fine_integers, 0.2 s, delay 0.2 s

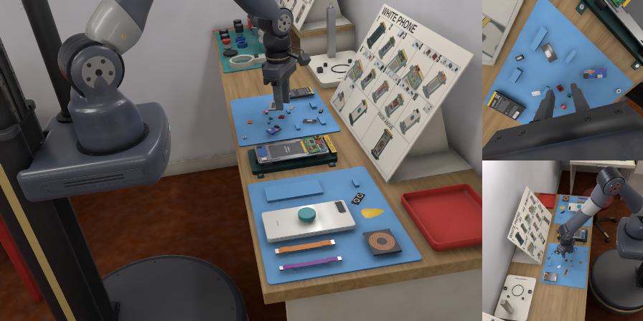R 479 194 59, 1 0 -100, -56 -83 -1, 34. Base. Camera 316 -914 593, 2 85 -53, 99 -10 -12
47906,19425,5879,-29992,9171,-204,3400,0,0,0

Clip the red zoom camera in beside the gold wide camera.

47461,21108,3300,-30890,5354,-68,3400,2,-6,1
